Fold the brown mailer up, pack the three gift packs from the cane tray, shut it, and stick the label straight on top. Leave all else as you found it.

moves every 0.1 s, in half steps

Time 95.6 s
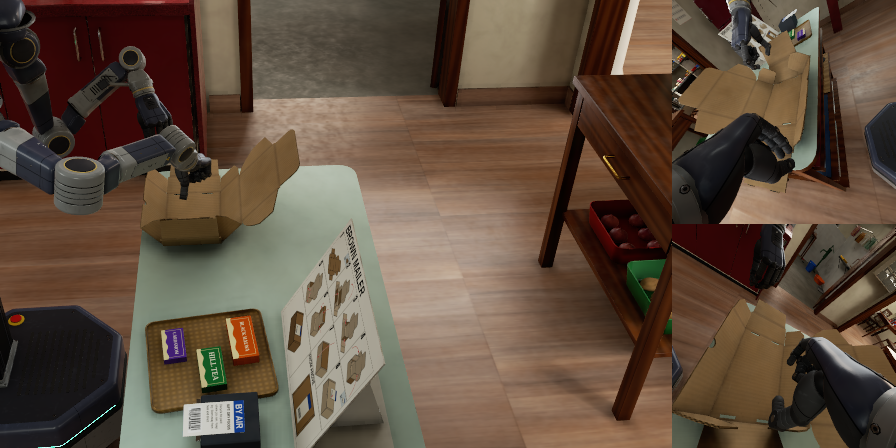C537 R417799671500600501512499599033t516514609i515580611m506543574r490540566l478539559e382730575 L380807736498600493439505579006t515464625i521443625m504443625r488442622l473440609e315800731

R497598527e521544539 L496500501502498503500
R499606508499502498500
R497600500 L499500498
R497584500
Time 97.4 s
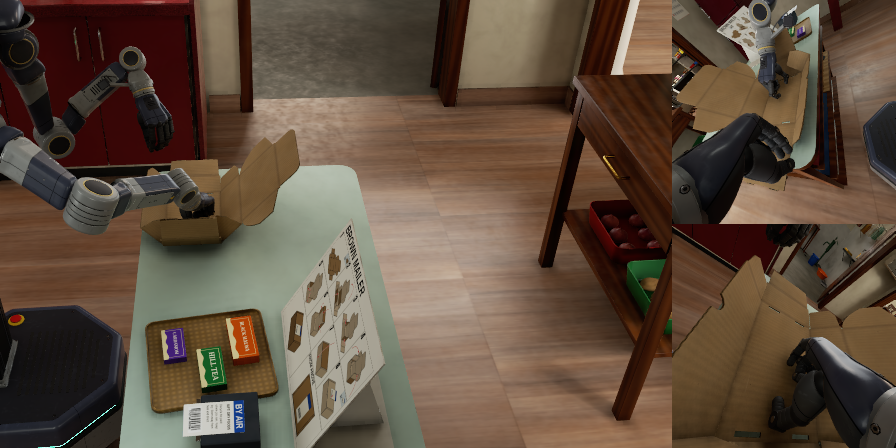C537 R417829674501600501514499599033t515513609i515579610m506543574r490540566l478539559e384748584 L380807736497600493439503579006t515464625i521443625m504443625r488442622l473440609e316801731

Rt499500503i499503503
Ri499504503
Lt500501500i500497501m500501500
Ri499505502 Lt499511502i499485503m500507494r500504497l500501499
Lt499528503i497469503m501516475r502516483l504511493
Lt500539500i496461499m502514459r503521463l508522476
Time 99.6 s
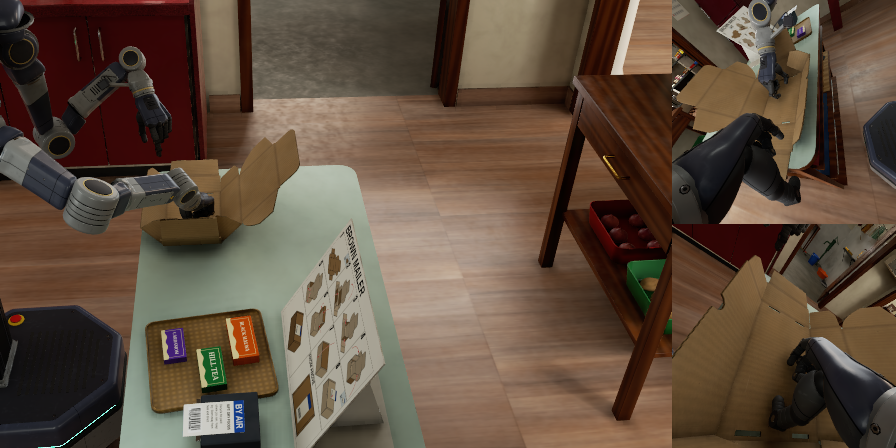C537 R416829673501600500514500599033t515514609i515580610m506543574r490540566l478539559e384748584 L380807736497600494439503579041t516489616i515411625m506456574r491460566l479461560e316801731

Lt500492489i501512482
Lt500494494i501510485
Rt500497502i499507502 Lt500499499i500500501
Lt501491498i500505500m500501498r500499498l500500498
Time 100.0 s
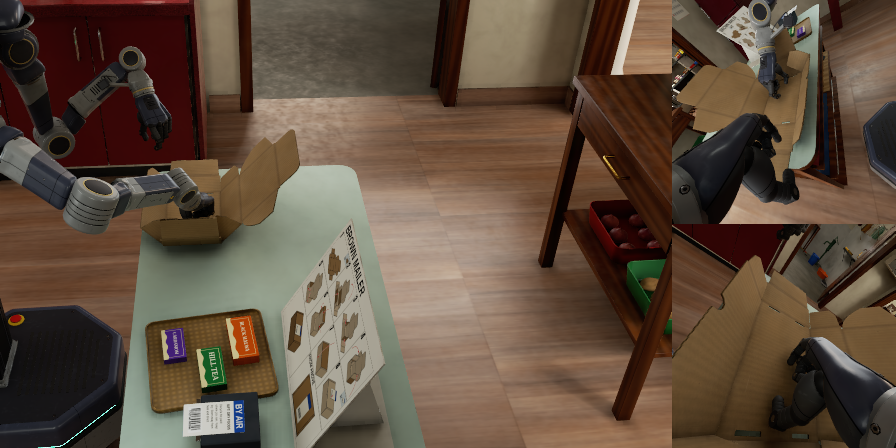C537 R416829673501600500513500599033t515514609i515581610m506543574r490540566l478539559e384748584 L380807736497600493439503579029t516483607i515421613m506456574r491460566l479461560e316801731

Lt500499499i500500499m500501500r499500500l500500499
Rt499497503 Lt501494498i501506496m500500499r500500499l500500499
Lt501490497i502510496m500500497r500500498l500500498
Ri499507503 Lt501485495i502515494r500500497l501499497
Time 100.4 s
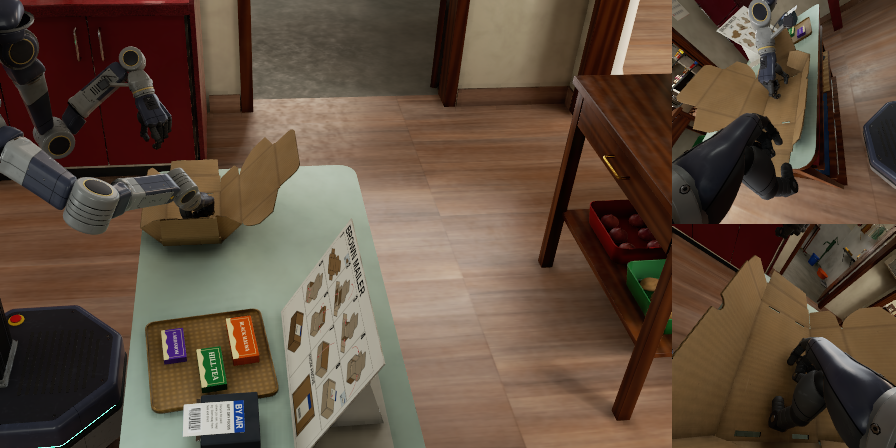C537 R417829674501600500514500599034t515513609i515581610m506543574r490540566l478539559e384748584 L380807736497600493439503579013t517472604i517432607m506456571r490460564l478461558e316801731

Lt499506501i499496499m500500502r500500502l501500501
Lt499512503m500500502r500500502l500500502
Lm500500502r500500502
Lm500500501r500500501l500500501
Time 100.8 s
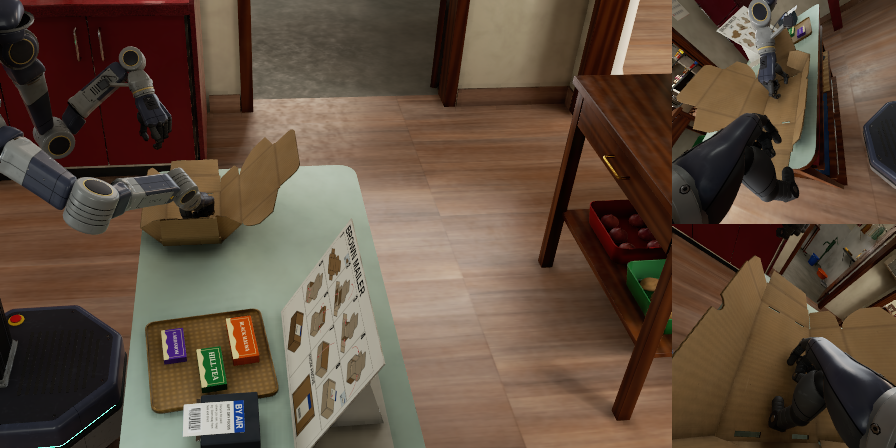C537 R417829674501600500514499599034t515513609i515581610m506543574r490540566l478539559e384748584 L380807736497600493439503579025t516481606i516425607m506457573r490460565l478461559e316801731

Li500499500
Rt500497502
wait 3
L487510495
Rt500497503 L448534483
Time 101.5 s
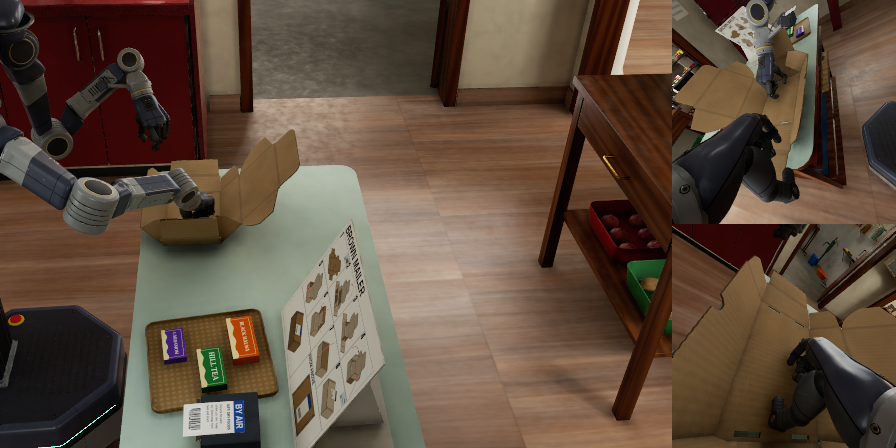C537 R417829674501600501513499599034t516513609i515580610m506543574r490540566l478539559e384748584 L378809735497600494439503579026t516481606i516425607m506457574r490460566l479461559e314801730

L421552473
Ri498507502 L423556469
L445554471500502500500
Rt501497502 L479550471
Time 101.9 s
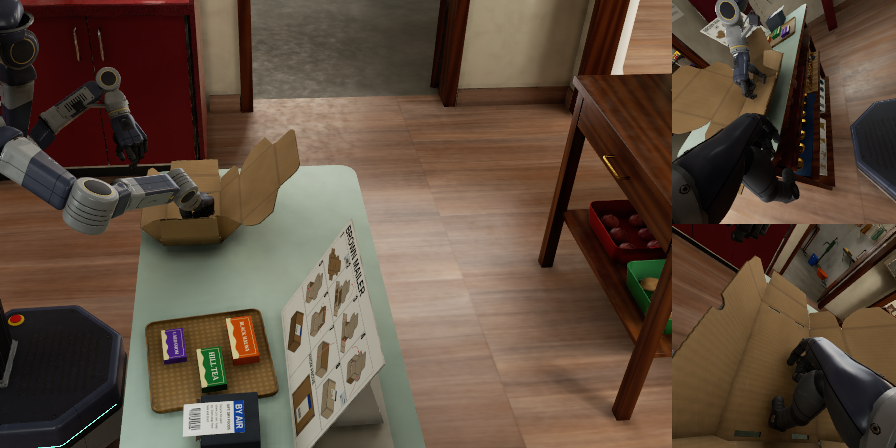C537 R416829674501600501513499599033t515514610i515581611m506543574r490540566l478539559e384748584 L363821728498600493439504579026t516481606i516425607m506457574r490460566l479461559e298802713

L511546475
L532538482
L544526493
L554512503500502500500
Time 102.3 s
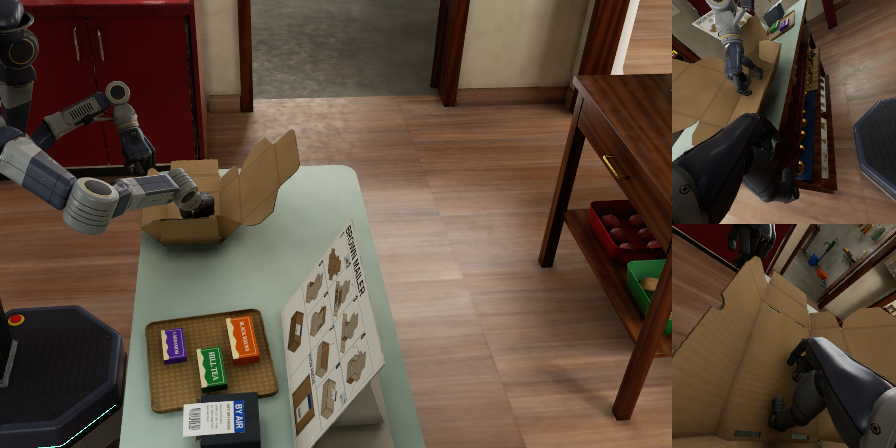C537 R417829674501600501513499599034t515513609i515581610m506543574r490540566l478539559e384748584 L371828725497600493440503580026t516481606i516425607m506457574r490460566l479461559e297802713

L559504510
L562502515500504500500
L564502513499506498500
Rt502497503 L563500509500508497500
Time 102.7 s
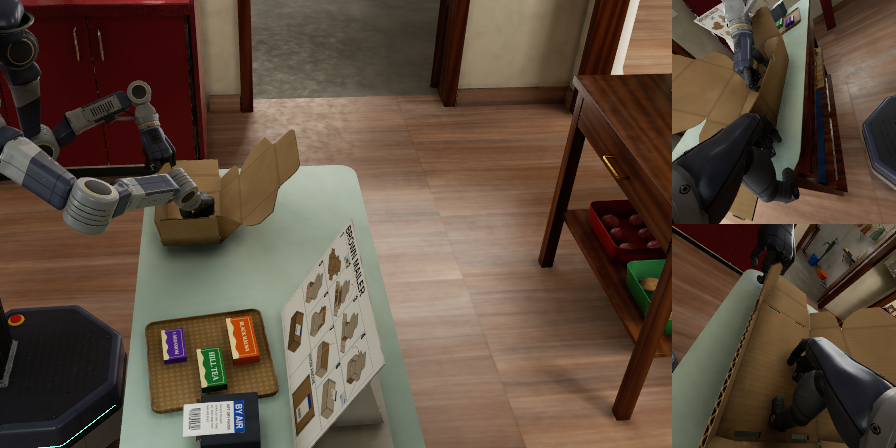C537 R417829674501600501513499599034t516513609i515580610m506543574r490540566l478539559e384748584 L384829728497600493443504582025t516481606i517425607m506457574r490460566l479461559e307802724

L561500503500512497500
L561500493499520498500
L558500481500524500500
Rt502497502 L550498467500524507500
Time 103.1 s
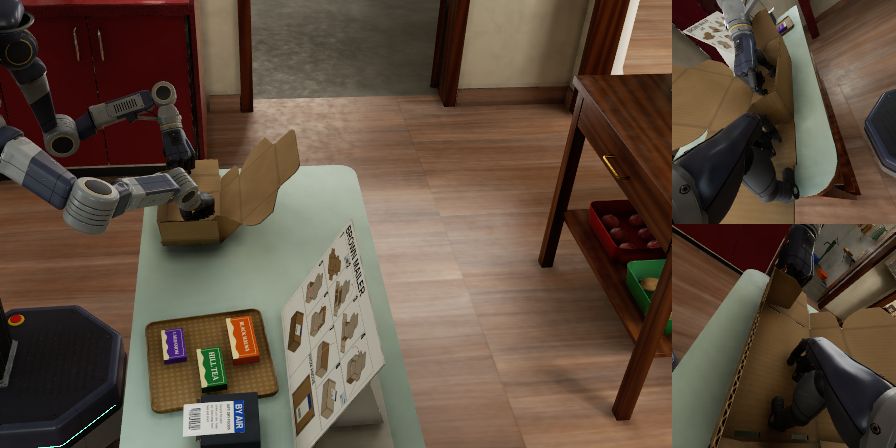C537 R417829674501600500513500599034t516513609i515580610m506543574r490540566l478539559e384748584 L397829725496600494457504590025t516481606i516425607m506457574r490460566l479461559e320800733

L539494455502520513500i499500501
L524492448507516520500
L508492443510512527500
L492492444514508534500
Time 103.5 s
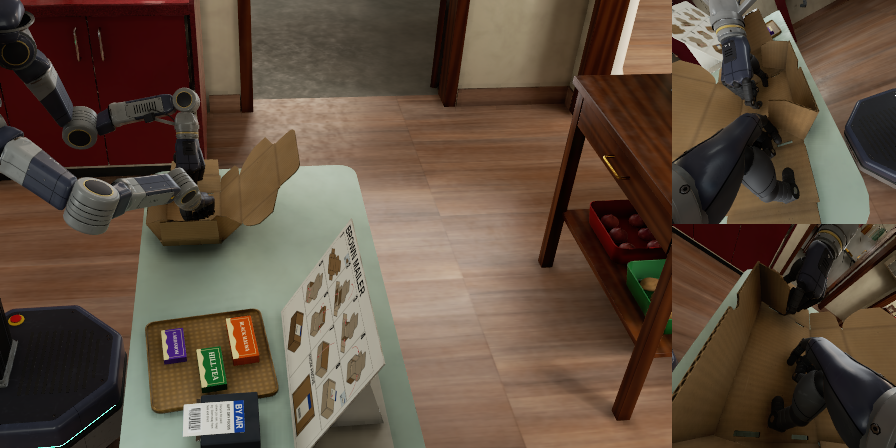C537 R417829674501600501513499599034t516513609i515580610m506543574r490540566l478539559e384748584 L401827714477597500468492594025t516481606i516425608m506457574r490460566l479461559e333795736

L478494449515506538500
L469496461513506535500i500499499
L469494473509506530500
L473494487506502518500
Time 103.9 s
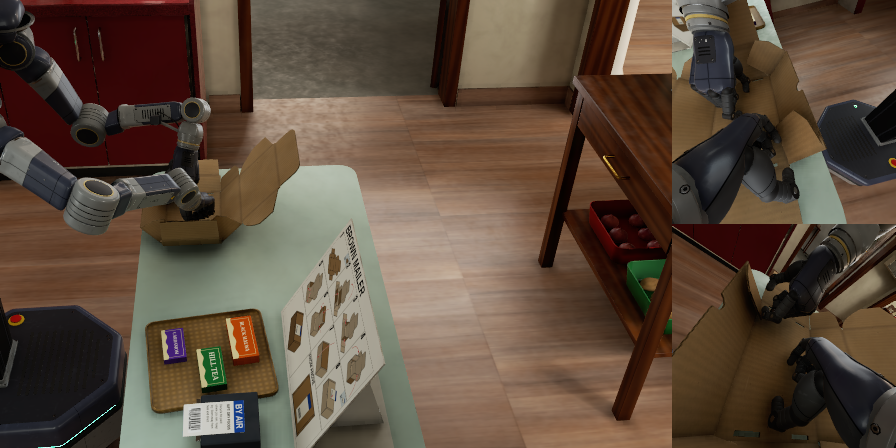C537 R417829674501600501513499599034t516513609i515580610m506543574r490540566l478539559e384748584 L394825706454588510476476594026t516481606i516425607m506457574r490460566l479461559e341792735

L489486498500500503500
L511472509495498489500
L532452524493496476500e504494519
L540434538488494467500
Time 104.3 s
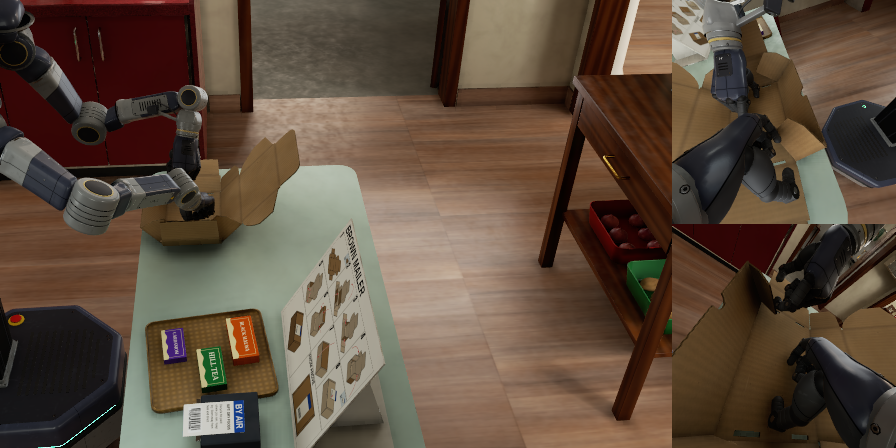C537 R417829674501600501513499599034t516513609i515581610m506543574r490540566l478539559e384748584 L398817709465594506471483594026t516481606i516424607m506457574r490460566l479461559e341791736

L538432554486490466500
Rt502497503 L532446573486486478500
L527468589489480488500
L526490602492474499500
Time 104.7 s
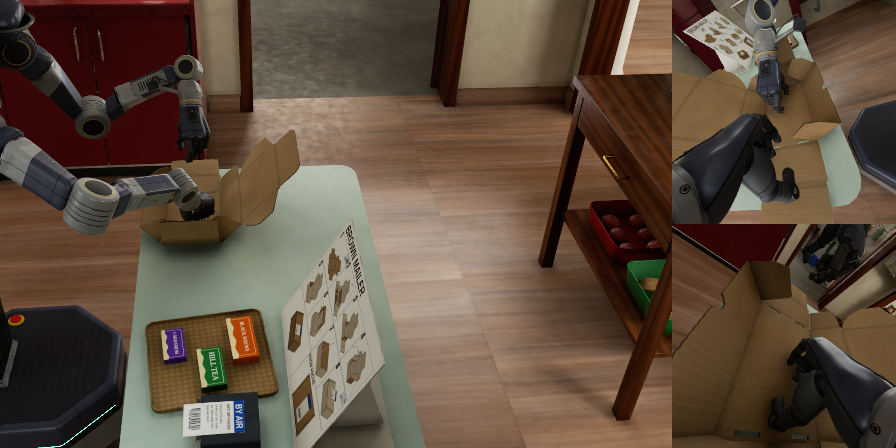C537 R417829674501600501513499599034t516513609i515581610m506543574r490540566l478539559e384748584 L405807726480598493457497590026t516481606i516424607m506457574r490460566l479461559e340790742

L522502592493476505500
Ri499506502 L512504551495488503500
hold
hold
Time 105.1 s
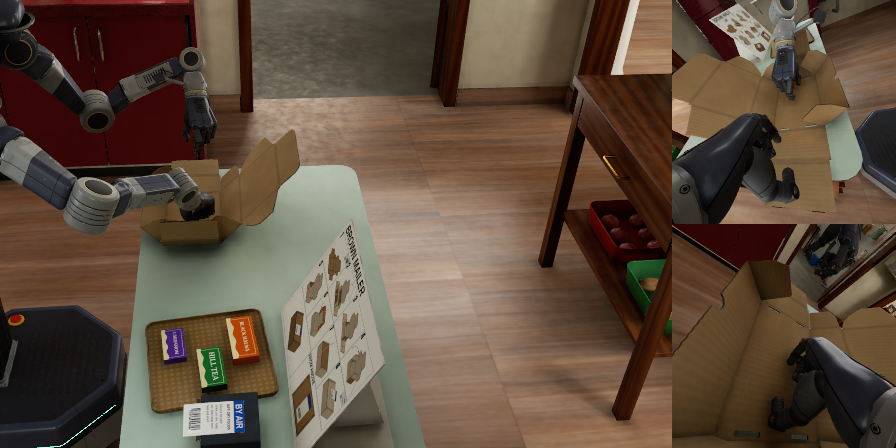C537 R417829674501600500513499599034t516513609i515581610m506543574r490540566l478539559e384748584 L407808736479597488450499587026t516482606i516424607m506457574r490460566l479461559e342788746

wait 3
L499502498
hold
hold
L540526521504486512500
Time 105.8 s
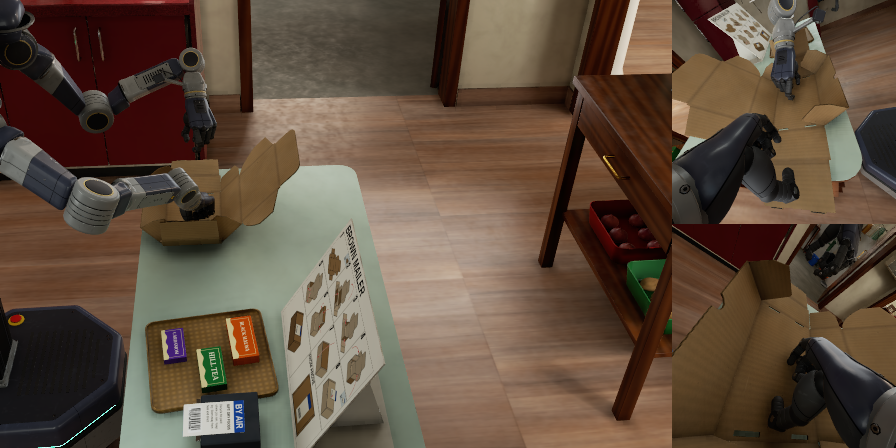C537 R417829674501600500513499599034t516513609i515581610m506543574r490540566l478539559e384748584 L407808735479597489450499587026t516482606i516424607m506457574r490460566l479461559e341788746

L578552540506472523500
L584556541506470523500
L576550534506474518500
L563544516505480514500
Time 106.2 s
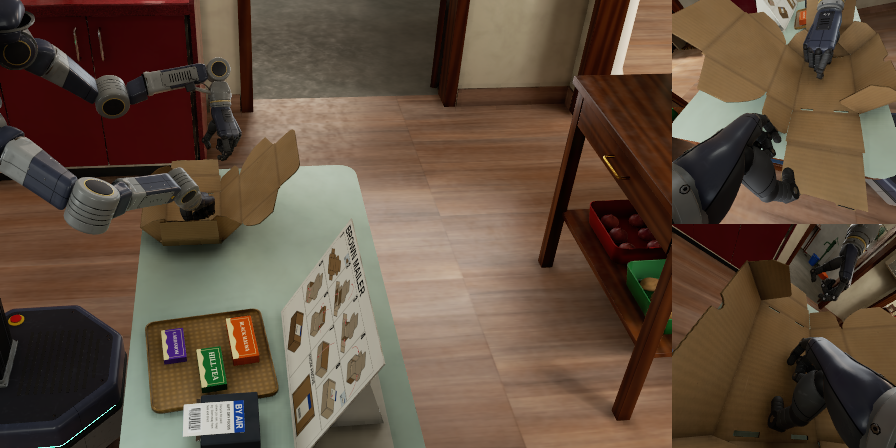C537 R417829674501600500513500599034t516513609i515581610m506543574r490540566l478539559e384748584 L423819744465593487435486575026t516482606i516424607m506457574r490460566l479461559e355775749

L553538494504486509500
Ri498505502 L540532474502490503500
L527522456
L505516452502500499500
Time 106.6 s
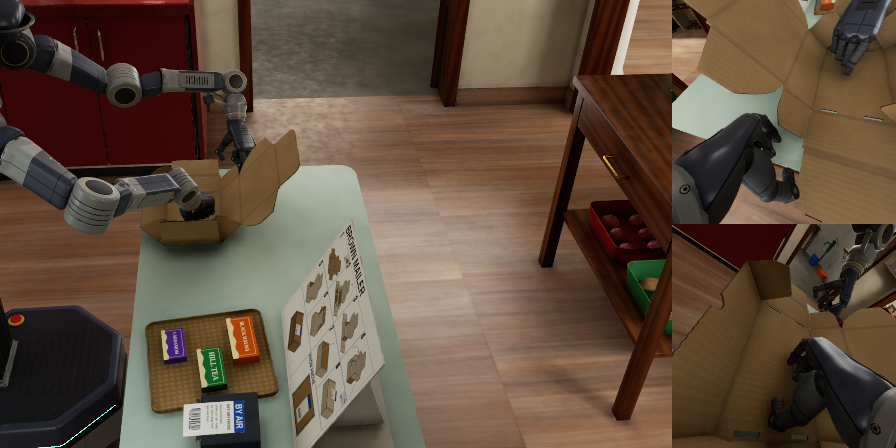C537 R417829674501600500513500599034t516513609i515581610m506543574r490540566l478539559e384748584 L432826739461591485430482569026t516482606i516424607m506457574r490460566l479461559e363767746

L484510460498504501500
Rt501498503 L463504472496506501500
L450502485494506499500
L442504488495504496500i500501500
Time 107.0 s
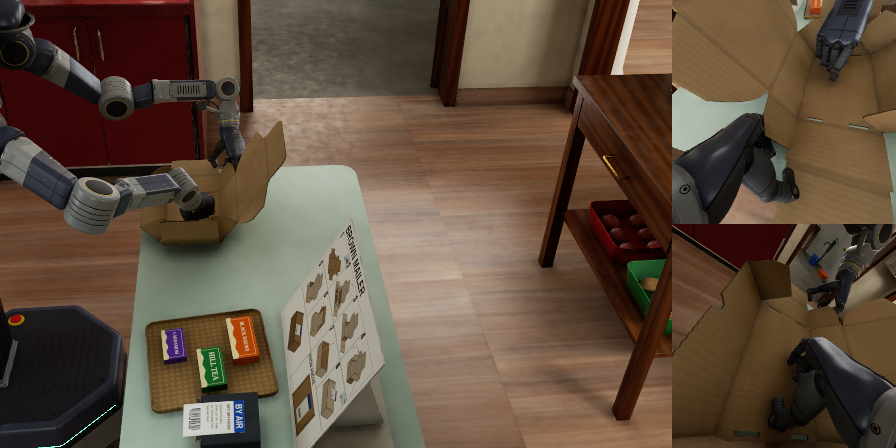C537 R417829674501600500513500599034t516513609i515581610m506543574r490540566l478539559e384748584 L425827732461591485433483572026t516482606i516424607m506457574r490460566l479461559e356777744

L441504483497498490500
L446506477501500477500
L456506473504504468500i500501501
L468504469510510463500
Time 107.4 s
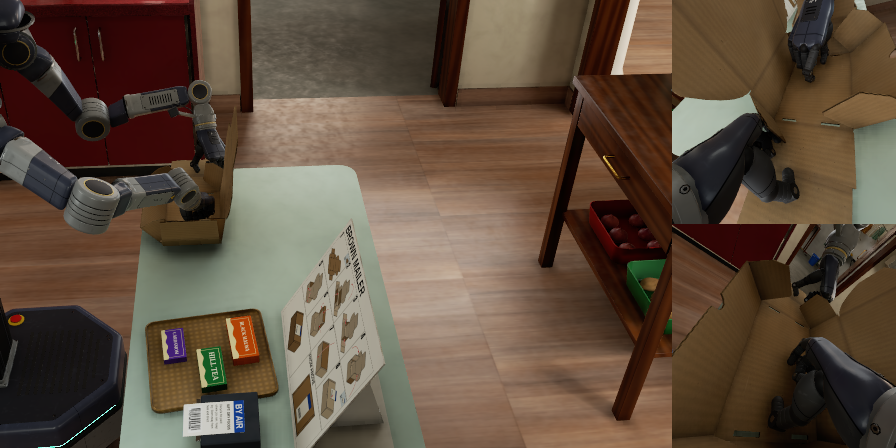C537 R417829674501600500513500599034t516513609i515581610m506543574r490540566l478539559e384748584 L415828727477596485431494572025t516482606i516425608m506457574r490460566l479461559e338792739

L478502466515518462500
L487500458519514474500
L494500447522504489500i500499500
L504498440522490499500
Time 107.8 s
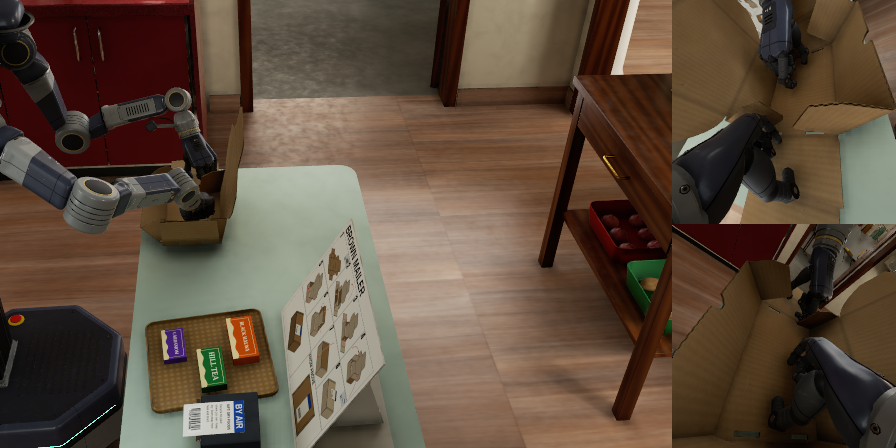C537 R417829674501600500513500599034t516513609i515581610m506543574r490540566l478539559e384748584 L412828719495600501436496577025t516482606i516426608m506457574r490460566l479461559e328798733

Ri499504502 L517496441516474506500i500499499
L528498450509468506500
Rt502498502 L536498462505470504500
L533496477504478502500i500499500
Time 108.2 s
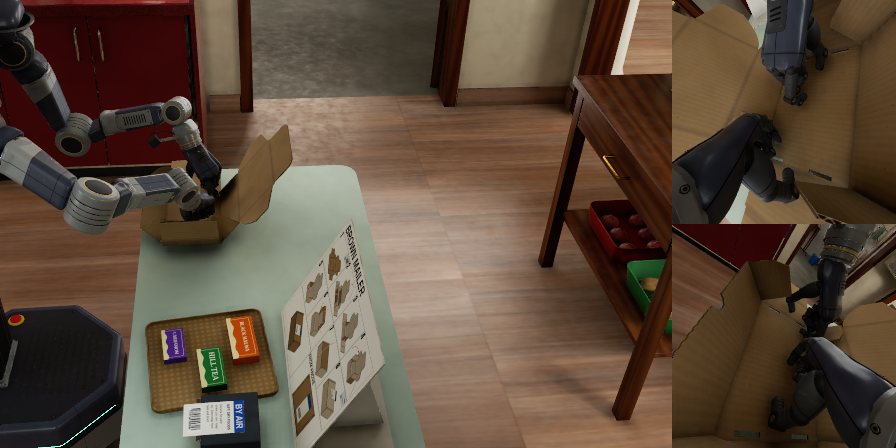C537 R417829674501600500513500599034t516513609i515581610m506543574r490540566l478539559e384748584 L417828708490599508422487561025t516482606i516425607m506457574r490460566l479461559e332797730

L523494491501490502500
L502484506500502500500
Rt501498502 L477466516499514498500
L461448531495526496500
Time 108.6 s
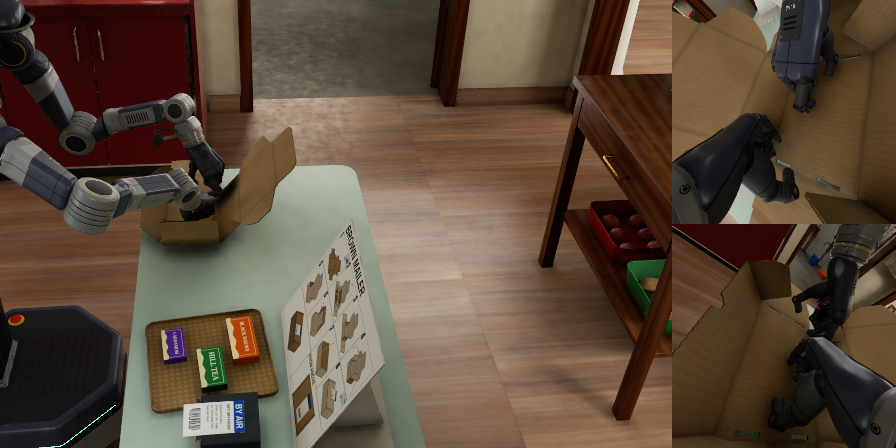C537 R417829674501600501513499599034t516513609i515581610m506543574r490540566l478539559e384748584 L418823708490599508422487561026t516482606i516425607m506457574r490460566l479461559e334796731

L454432543494536495500e493498527
L459430559490542493500
L467440578483548490500
L475460589477550489500
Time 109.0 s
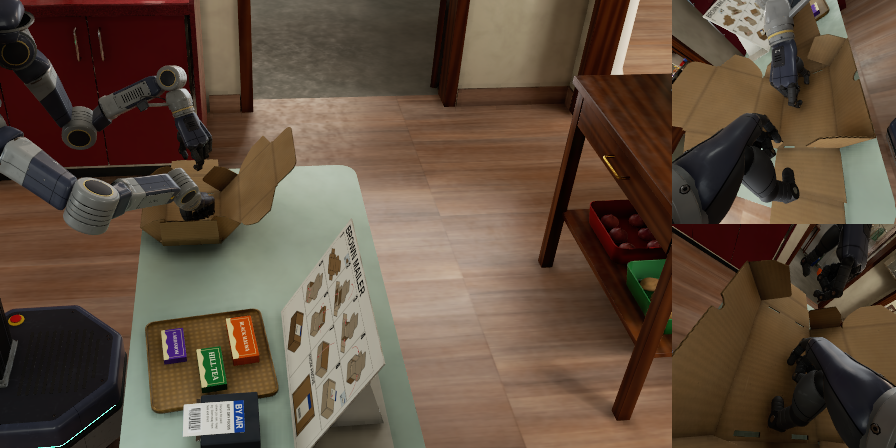C537 R417829674501600501513499599034t516513609i515581610m506543574r490540566l478539559e384748584 L409809720499600502444498583026t516482606i516424607m506457574r490460566l479461559e333795737

Ri499503502 L482484594475548489500
L489516591479536491500
L497550581483522493500
Rt502498502 L502576572487512495500
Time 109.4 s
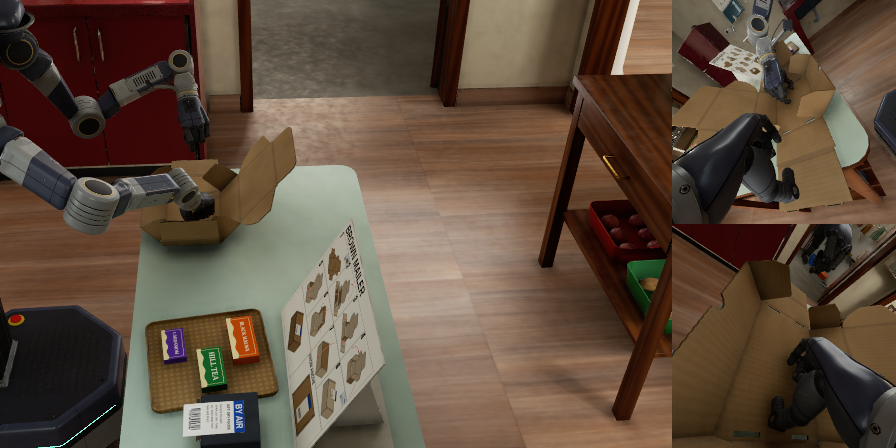C537 R417829674501600501513499599034t516513609i515581610m506543574r490540566l478539559e384748584 L407812739505599485469516594026t516482606i516424607m506457574r490460566l479461559e335791745

L508590566490504497500
L507568547494500499500
L502530520
Rt502499502
